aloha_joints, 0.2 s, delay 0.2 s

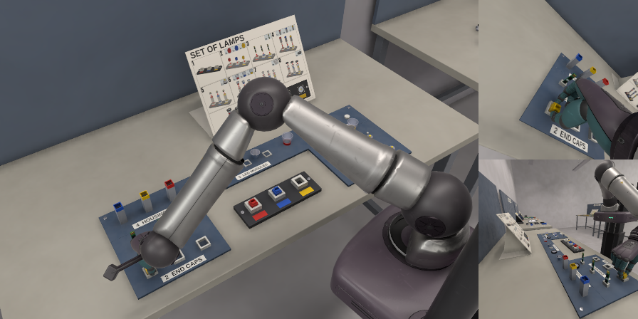R joints -22 70 40 84 -101 58 121, 514 376 25, 0 0 -100, 99 -17 0, 7, tips 15 31 124, 15 62 125, 7 44 69, -10 40 61, -21 40 55. Torso joints 806. Camera -89 574 962, 55 -46 -70, -67 -75 -3
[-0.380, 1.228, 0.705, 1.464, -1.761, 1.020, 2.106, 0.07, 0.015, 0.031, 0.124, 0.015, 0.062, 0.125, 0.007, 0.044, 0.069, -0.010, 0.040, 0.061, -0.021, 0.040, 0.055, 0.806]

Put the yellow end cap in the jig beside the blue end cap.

[-0.298, 1.096, 0.754, 1.581, -1.710, 1.033, 2.067, 0.00, 0.015, 0.040, 0.122, 0.016, 0.054, 0.123, 0.007, 0.044, 0.065, -0.010, 0.041, 0.057, -0.021, 0.041, 0.052, 0.806]
